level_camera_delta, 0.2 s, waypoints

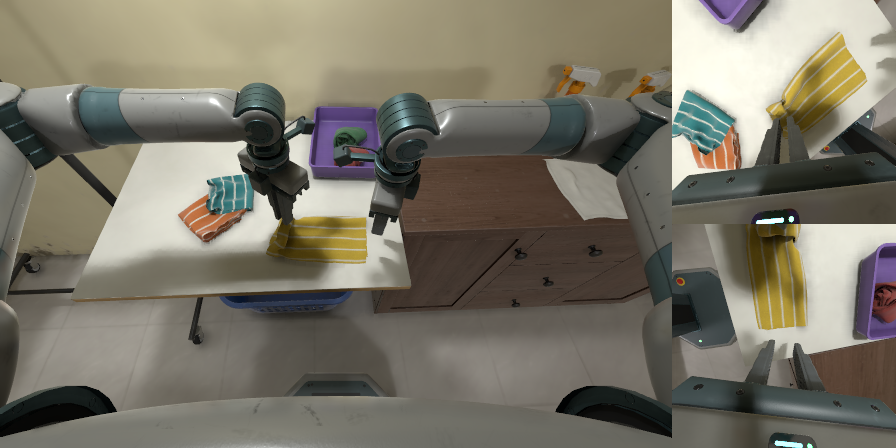R 93 515 352, 0 99 11, 26 -10 96, 34. L -115 534 379, -1 100 0, 81 1 -59, 12. Base. Head 0 56. Camera 1444, 0 83 56, 100 0 0

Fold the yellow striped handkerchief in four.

R500500500 L523515507501462504488 B500500500 E501499
